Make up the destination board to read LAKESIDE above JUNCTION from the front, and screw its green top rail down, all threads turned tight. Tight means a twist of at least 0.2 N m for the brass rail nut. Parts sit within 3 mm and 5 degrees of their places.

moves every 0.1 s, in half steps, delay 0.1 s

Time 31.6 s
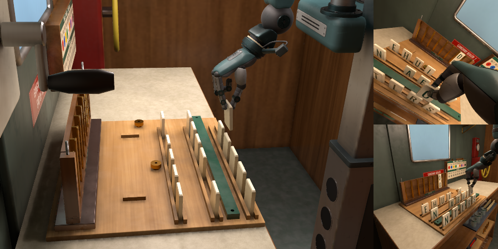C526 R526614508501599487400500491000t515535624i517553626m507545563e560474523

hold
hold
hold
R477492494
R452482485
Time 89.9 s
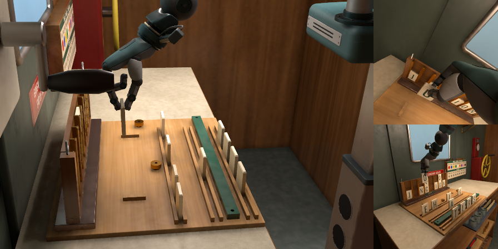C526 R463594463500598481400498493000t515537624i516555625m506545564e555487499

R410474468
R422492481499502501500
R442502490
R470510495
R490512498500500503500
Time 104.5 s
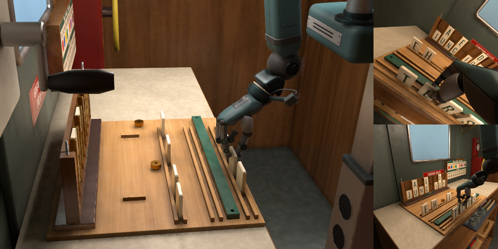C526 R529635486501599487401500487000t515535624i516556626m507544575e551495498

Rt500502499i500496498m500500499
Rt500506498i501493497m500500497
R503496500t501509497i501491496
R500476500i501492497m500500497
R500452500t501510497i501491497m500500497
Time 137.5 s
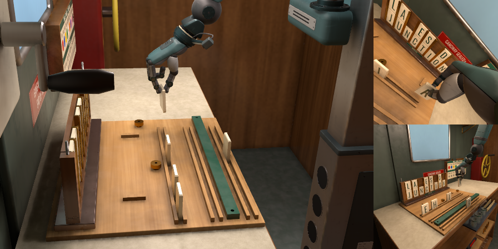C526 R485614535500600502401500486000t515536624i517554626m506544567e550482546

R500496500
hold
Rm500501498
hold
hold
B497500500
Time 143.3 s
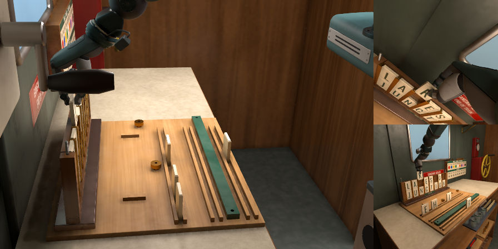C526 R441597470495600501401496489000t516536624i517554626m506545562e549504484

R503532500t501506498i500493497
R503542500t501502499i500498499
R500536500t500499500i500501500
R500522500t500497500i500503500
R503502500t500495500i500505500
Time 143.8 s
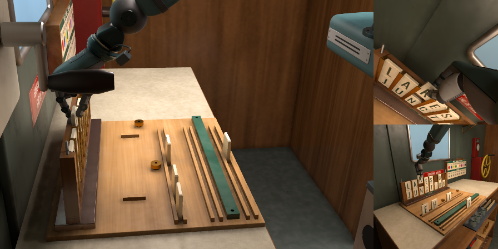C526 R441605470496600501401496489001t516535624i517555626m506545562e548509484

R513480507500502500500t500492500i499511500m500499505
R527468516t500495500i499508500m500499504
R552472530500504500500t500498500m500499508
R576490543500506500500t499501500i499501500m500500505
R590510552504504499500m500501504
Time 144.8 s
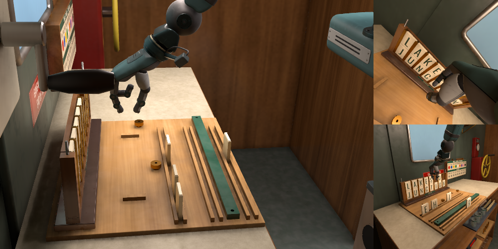C526 R470609487496600508401497488011t515529624i515565626m506544573e555488490

R579556546511492497500m500500501
R575554542511492497500m500500501
R558542533510494499500
R538528524507496499500
R521514513
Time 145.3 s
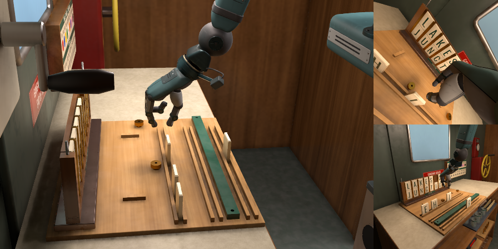C526 R488622497496598517402499482010t515529624i515565626m506544574e555490495

R511508506
R506504503
R503502503
hold
hold
hold
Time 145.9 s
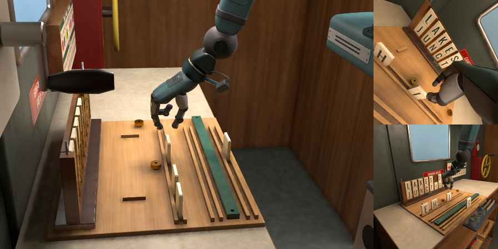C526 R490624498497598518402500481010t515529624i515565626m506544574e554490496

R500522500
R499544501t500504500i500495500
R499554501
R500548500i500494500
R503530500t500503500i501494500
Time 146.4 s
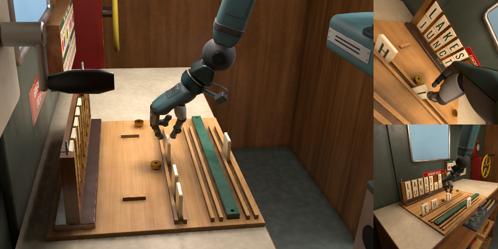C526 R490632498497598518402500481005t515532624i515561626m506544574e552496496

Rt500503501i501494500
Ri501494500
R500500500t500504500i501494499
Rt500502499i500497499
Rt501507498i501494498m500500499
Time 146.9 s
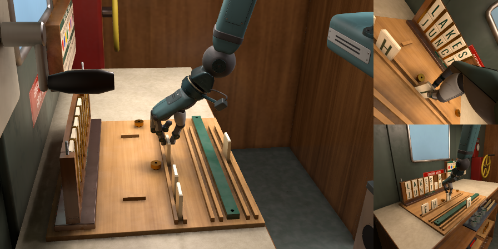C526 R490635498497598518402500481000t515534625i516554626m506544574e550500496

R500496500t501510496i501491496m500500497
R501476501t501510497
R500450500t501510497i502490497m500500497
R491420503m500500497
R479404507500502500500m500500497
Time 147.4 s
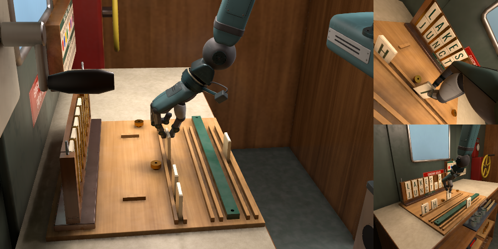C526 R489626498497598518402500481000t515536624i517554626m506544570e553492496

R456406515500502503500
R436418523500504503500m500500497
R421428527500504503500
R413434529501504501500
R412436530500504503500m500500497
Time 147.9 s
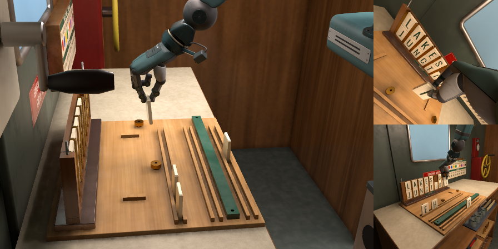C526 R475607503495598518401498484000t515536624i517554626m507544567e558484498

R413436532501504504500
R413438529
R412442527501502504500m500501498
R405456517
R404474510
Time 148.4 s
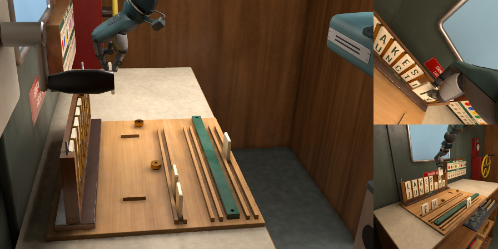C526 R452591510494598519401496487000t515536624i517554626m507545563e556488500

R418492499
R439502495500498503500
R468510495
R490512498
R500512500
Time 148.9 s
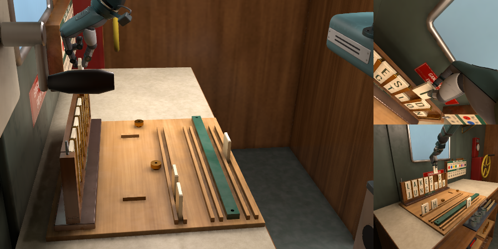C526 R436591510493598519401496486000t515536624i517554626m507545563e549504500

R501508499
R501504499
hold
R501500501
hold
hold
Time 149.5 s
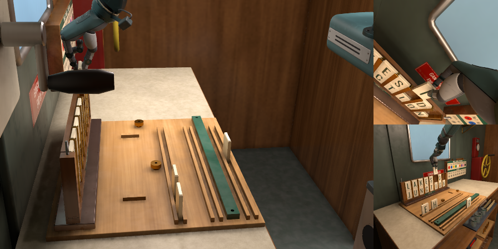C526 R436592510492598519401495486000t515536624i517554626m507545563e549505500

hold
R501500501496504504500
R503500503494508508500
R501502501496506507500
R497506500t503510497i501490496
R493508499
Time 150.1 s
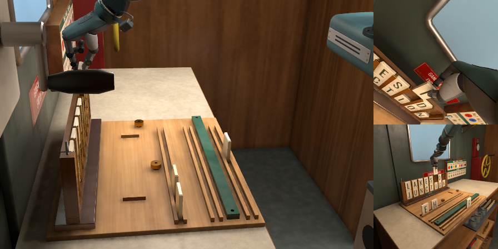C526 R436593511489598516401491490000t515536624i517554626m507545563e549505501

R493510499
R496510499
R500508500
R500508500
R501510501
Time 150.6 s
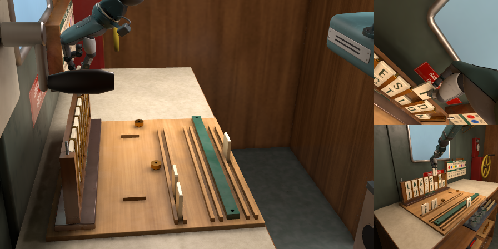C526 R435595510489598516401491490000t516536624i516554626m507545563e548508501

hold
hold
R501500499
hold
hold
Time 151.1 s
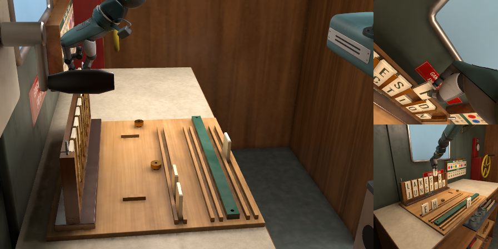C526 R435596510489598516401491490000t516536624i516554626m507545563e548508501

hold
R501516501t501509497
R501534501t501507498i501493497
R501544501t500502499i500498499
R500540500t500499500i500501500
R500522500t501497500i500503500
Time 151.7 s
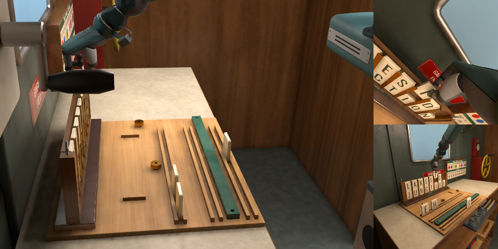C526 R435602510489598516401491490000t515535624i516554625m507545563e547512501

R504502499t500495500i499505500
R513480487t500491500i499511500m500499505
R527470473499498501500t500495500i499509500m500499504
R549474450500494500500t500499500m500499508
R569484427500490500500i500501500m500500504
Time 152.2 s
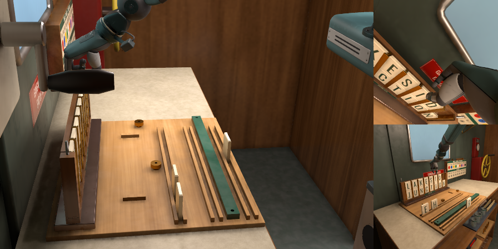C526 R438602508488598516401490489012t515527624i515563626m507544566e548508500

R581496415500488500500m500501504
R583504413499488499500m500500502
R581516415494492494500m500500502
R577526416490496493500m499500502
R576536417487500490500m499500502
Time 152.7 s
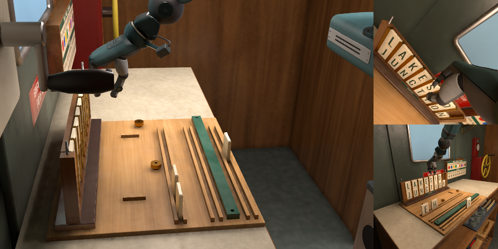C526 R459602486488598513402491480010t516529624i515565626m507544572e555489489

R574540419486502491500
R574542419486502491500m500500502
R574544419486502491500
R574544419486502491500
R574544419486502491500
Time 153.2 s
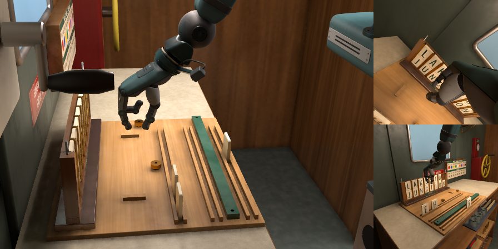C526 R478613465495600501402496482010t516529624i516565626m506544574e557488480

R574542419486502491500
R573540423487502493500
R559532437489502494500
R540522455492500497500
R521512473496500499500
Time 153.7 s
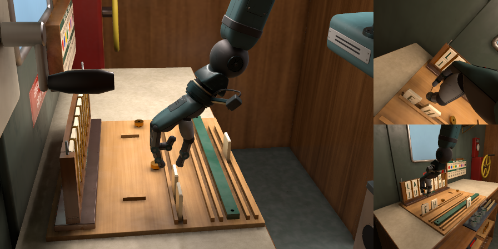C526 R495622448501600491401499484010t516529624i516565626m506544575e557490472

R510506487
R506502494
hold
hold
hold
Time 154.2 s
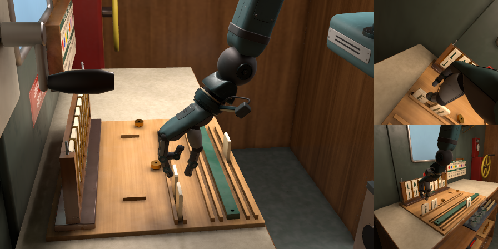C526 R498624445502599489401500484010t516529624i516565626m506544575e558491469

R500522497
R500546497500500500500t500505500i500495500
R501556499
R500550500i500494500
R500530500t500504500i501494500
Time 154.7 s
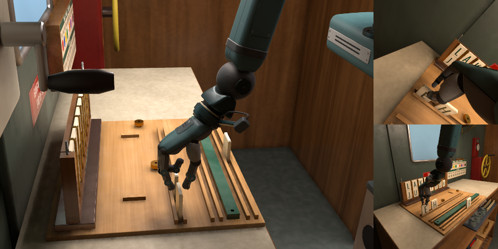C526 R498633444502599489401500484004t516533624i516560626m506544575e554499468

Rt500504500i501494500
Rt500504500i501494500
Ri500495500
R501500501t500504499i501495498m500500499
Rt500508497i501492496m500500497
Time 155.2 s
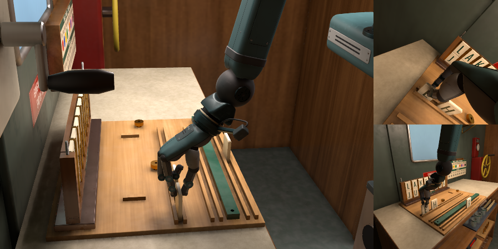C526 R498635444502599489401500484000t516535625i516554626m506544574e554500468

Rt500510496i501491496
Rt500513496i501491496m500500497
R500488500t501512497i502489497m500500497
R501466499m500500497
R501438499
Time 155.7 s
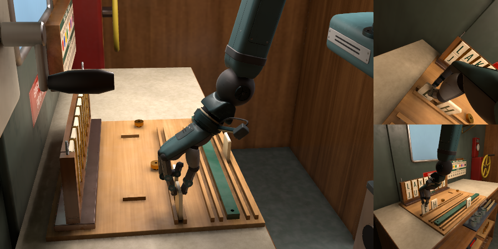C526 R498633444502599489401500484000t515537624i516555626m506544570e554500468

R500414500i502487496m500500497
R500414500
R500436500
R501462499m500500497
R500480500
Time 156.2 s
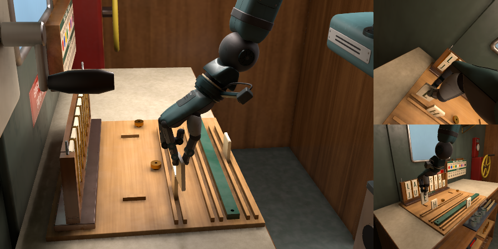C526 R498616444501599489401500484000t515536625i517554626m506544567e561485470

R500490500
Rm500501498
hold
hold
B502500500
B509500500
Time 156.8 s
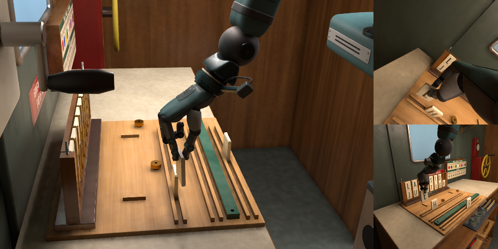C526 R498614444502599489401500484000t515536625i517554626m506545563e562483471

B519500500
B529500500
B538500500
B546500499
B554500499
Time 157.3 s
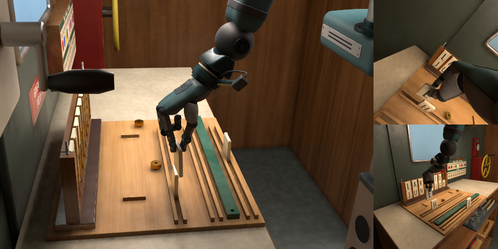C526 R496614457502599489401500484000t515536625i517554626m506545563e559483486

B561500500
B566500500
Rt503512496i502489496 B570500500
B572500499
B573500500
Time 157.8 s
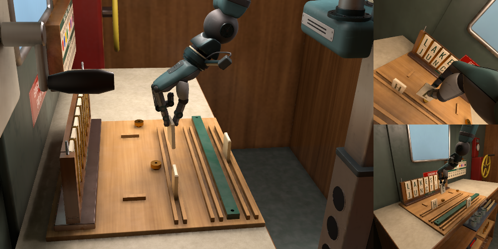C526 R491614486502599489401500484000t515536625i517554626m506545563e555483512

B573500499
Ri500492497 B571500500
B567500500
B562500500
B556500499
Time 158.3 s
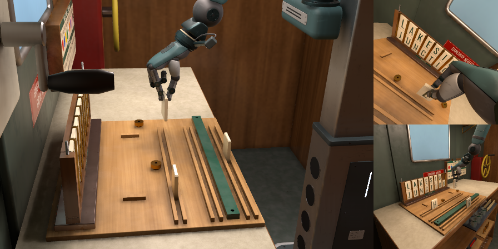C526 R486614523502599489401500484000t516534625i517552626m506545563e550483549

B549500499
B541500500
B532500500
B523500500
B512500500
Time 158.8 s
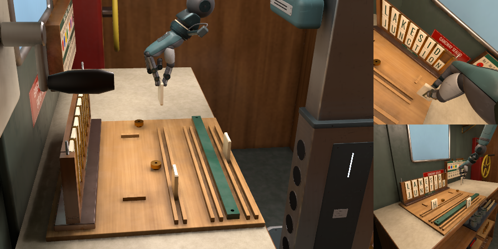C526 R482614547502599489401500484000t516534625i517552626m506545563e546483572

hold
hold
hold
hold
hold
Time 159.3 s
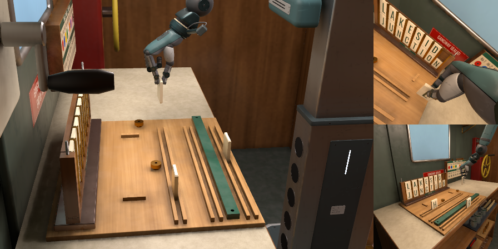C526 R482614549502599489401500484000t516534625i517552626m506545563e546483575

R482486496
R458470488
R434452484499502501500
R418442482i501493498
R411436481499502504500
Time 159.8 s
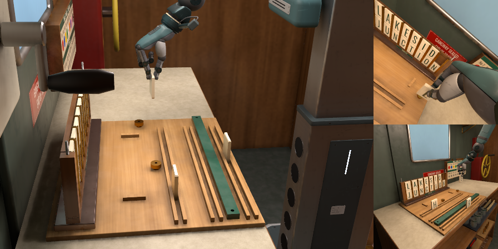C526 R474609548501599489401500485000t516534625i517552626m506545563e546482576

R410436479
R408436481499502504500
R405440481
R401456482
R401474482500502503500
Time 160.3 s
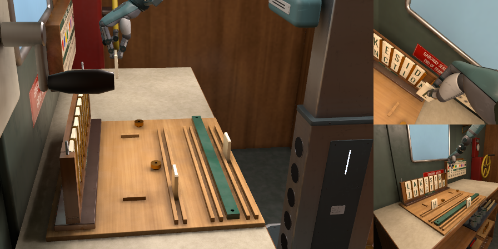C526 R451593542499599488401497486000t516536625i516553626m506545563e544485576

R417492486
R439502492
R469510497
R489512500
R500512500
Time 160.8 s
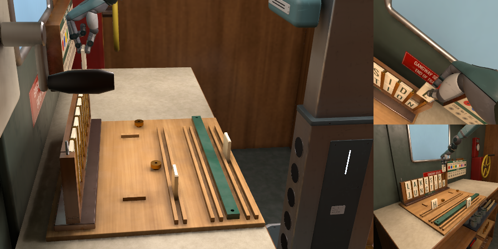C526 R432590539498599488401497487000t516536625i516553626m506545563e537500575

hold
R501504501
hold
hold
R501500499
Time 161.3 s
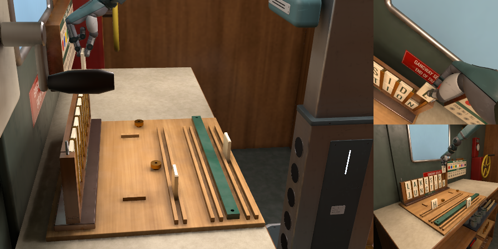C526 R432592539498599488401496487000t516536625i516553626m506545563e537501575

hold
hold
hold
R500498494
R502500490501498499500
R500502492
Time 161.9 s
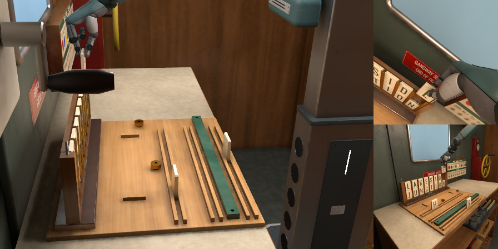C526 R432592538498599488401496486000t516536625i516553626m506545563e537502574

R497506497
R494508500
R493510499
R496510499
R499510499
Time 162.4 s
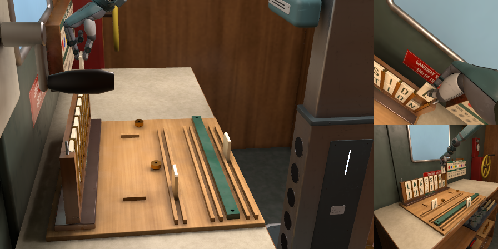C526 R431595537499599488401497486000t516536625i516553626m506545563e536505574

R501510501
R501508501
R501504501
hold
hold
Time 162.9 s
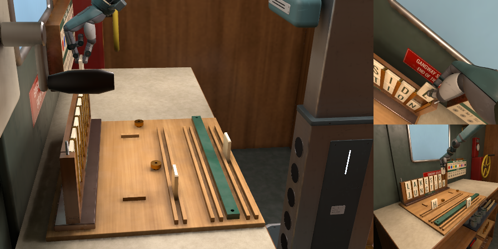C526 R431596537499599488401497486000t516536625i516553626m506545563e535506574

R500500500
hold
R503510500
R503524500
R503538500t501507498i501495498
R500542500t500499500i500501500
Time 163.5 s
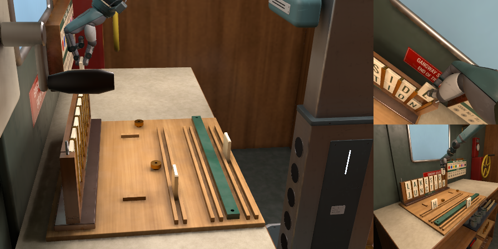C526 R431600537499599488401497486000t516536625i516553626m506545563e535509574

R500532500t500498500i500502500
Rt500496500i499505501
R508490503t500492499i498515500m500499503
R520472506t500480499i498527499m500499507
R544468510t500485499i499522499m500499507
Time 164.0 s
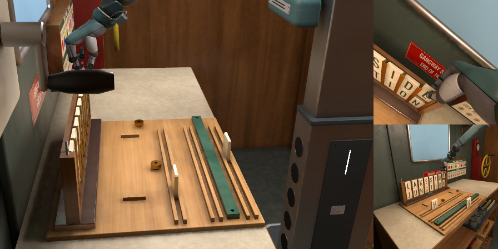C526 R432604538498599488401497486009t516528625i515560627m506544565e535508574

R575478516t500493500i500510499m500500504
R599494521500498500500t499501500m500500505
R607508524
R607520524500500497500
R603526522t500501500i500499500
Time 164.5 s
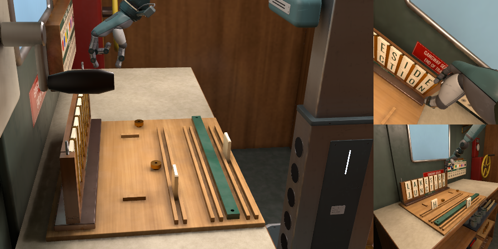C526 R453601543498599488401496485026t515518624i515575626m506544573e543487575

R603530522m500500501
R603532522500500497500
R603532522499500496500
R603532522
R603532522
